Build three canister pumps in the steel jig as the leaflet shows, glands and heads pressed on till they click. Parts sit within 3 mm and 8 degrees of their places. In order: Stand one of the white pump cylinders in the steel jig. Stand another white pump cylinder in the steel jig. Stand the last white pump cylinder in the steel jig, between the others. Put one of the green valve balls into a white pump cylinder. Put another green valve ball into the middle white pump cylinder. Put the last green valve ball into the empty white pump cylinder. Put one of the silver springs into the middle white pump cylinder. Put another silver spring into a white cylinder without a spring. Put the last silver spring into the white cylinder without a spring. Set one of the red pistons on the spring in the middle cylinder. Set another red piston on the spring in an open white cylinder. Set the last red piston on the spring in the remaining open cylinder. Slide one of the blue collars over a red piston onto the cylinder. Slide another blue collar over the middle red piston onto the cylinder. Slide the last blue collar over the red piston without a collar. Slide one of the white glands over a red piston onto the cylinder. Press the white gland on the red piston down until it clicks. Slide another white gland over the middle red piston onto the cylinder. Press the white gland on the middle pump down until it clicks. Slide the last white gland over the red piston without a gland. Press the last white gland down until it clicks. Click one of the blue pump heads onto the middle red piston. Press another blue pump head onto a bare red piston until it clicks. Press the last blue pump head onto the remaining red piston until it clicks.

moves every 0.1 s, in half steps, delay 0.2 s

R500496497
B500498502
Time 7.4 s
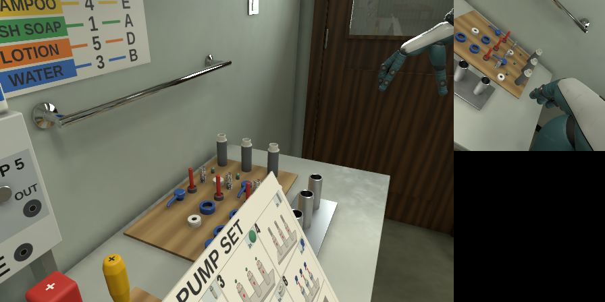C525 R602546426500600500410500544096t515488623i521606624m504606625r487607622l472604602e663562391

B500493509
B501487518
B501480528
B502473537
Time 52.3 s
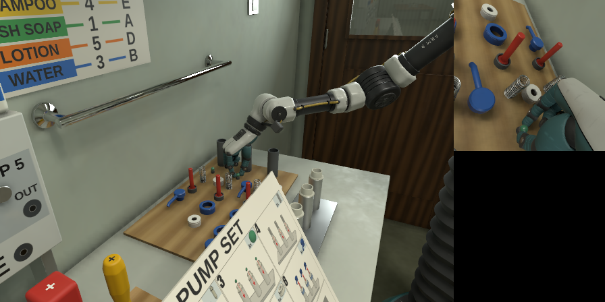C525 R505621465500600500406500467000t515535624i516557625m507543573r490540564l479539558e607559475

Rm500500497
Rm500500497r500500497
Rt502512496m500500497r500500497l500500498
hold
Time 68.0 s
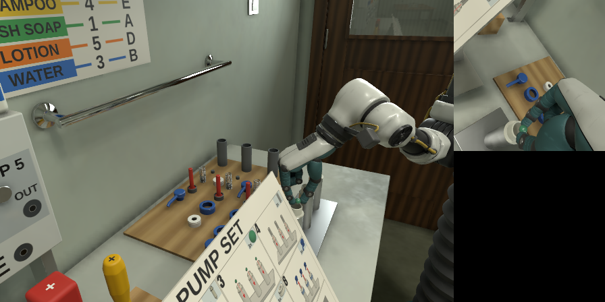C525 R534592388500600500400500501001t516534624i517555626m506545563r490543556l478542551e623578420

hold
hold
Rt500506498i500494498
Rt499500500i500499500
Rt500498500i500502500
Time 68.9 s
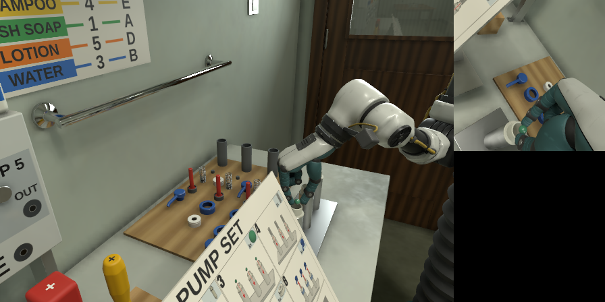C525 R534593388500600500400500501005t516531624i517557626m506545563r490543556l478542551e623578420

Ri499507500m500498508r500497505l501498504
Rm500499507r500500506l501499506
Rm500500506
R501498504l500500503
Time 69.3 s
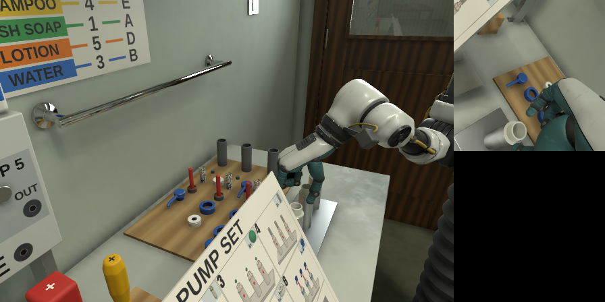C525 R534593388500600500400500501026t516519624i515575625m506544568r490541561l478540555e623578420

R498498516r500500502
R491498535
R486500556
R480504578
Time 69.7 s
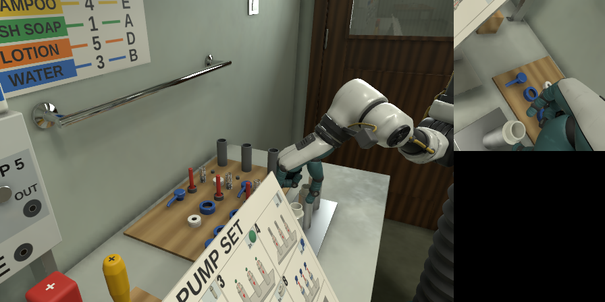C525 R533593389500600500400500501025t515519624i515575625m506543574r490540565l479539559e623578422

R477506591
R475508599
R473510598
R473514598
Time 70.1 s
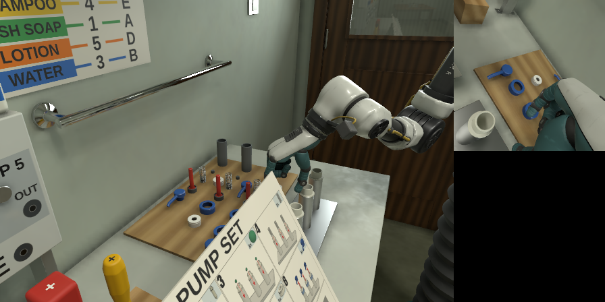C525 R529594403500600501400500501025t515519624i515575625m506543574r490540566l478539559e618575442

R473518596
R475524597
R474530594
R477534581
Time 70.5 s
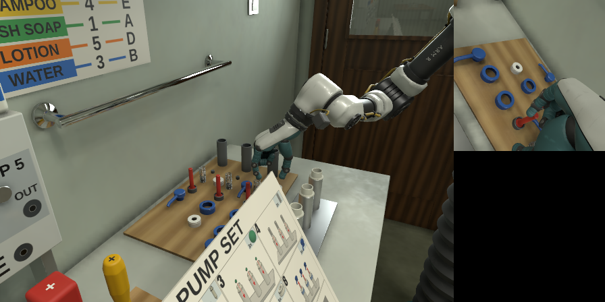C525 R524597423500600500400500501025t515519624i515575625m506543574r490540566l478539559e612562471

R482540563
R490536539
R496528517
R499514504
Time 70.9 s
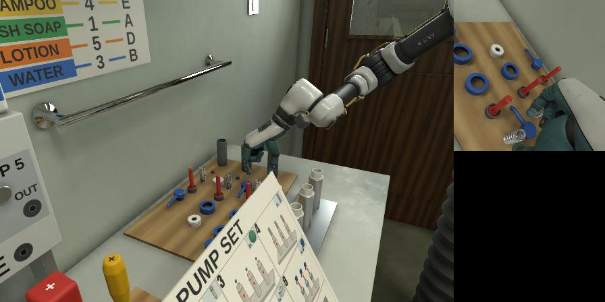C525 R519604439500600500400500501025t515519624i515574625m506543574r490540566l478539559e610548486

hold
hold
hold
R500506498498502500500t500505500i500495500
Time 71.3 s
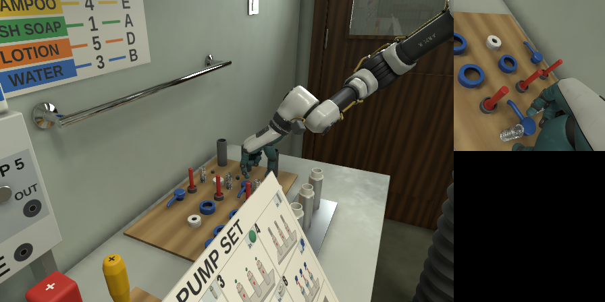C525 R518609442500600500400500501025t515519624i515574625m506543574r490540566l478539559e611549486

R500516498
R500522498
R501518496t500504500i500495500
R501514496i500495500
R500508498t500503500
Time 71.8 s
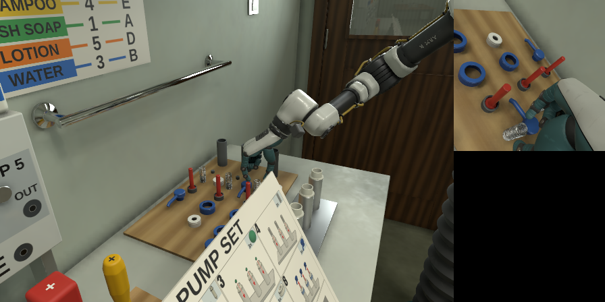C525 R518612442500600499400500502019t515523624i515570625m506543574r490540566l478539559e612552484

Rt500504500i500495500
Ri500495500
Rt499504500i500495500
Rt499504500i500495500
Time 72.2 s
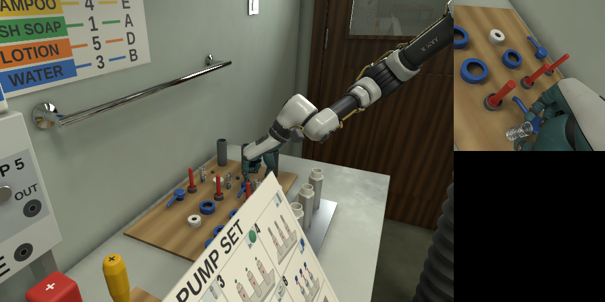C525 R518614442500600499400500502013t516527624i515565625m506543574r490540566l478539559e613554482

Rt500504500i501495500
R500498498t501502499i501497499
Rt501506498i501493497m500500498r500500498l500500499
R500492498t501508498i501492497m500500497r500500497l501500497
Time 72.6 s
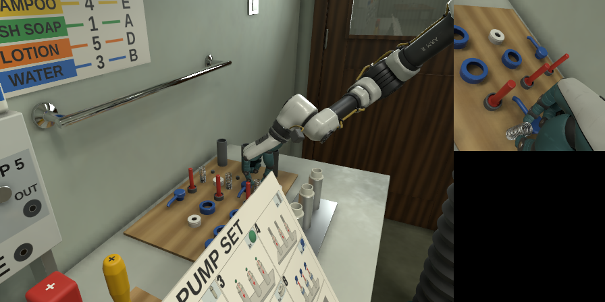C525 R518614442500600499400500502008t515530625i515561626m506544574r490540566l478539559e613554482

R500480498502500500500t501509498i501492498
R503460497m500500497r500500497l501501497
R506438493m500500497r500500497l501501498
R516426479m500500497l501501498
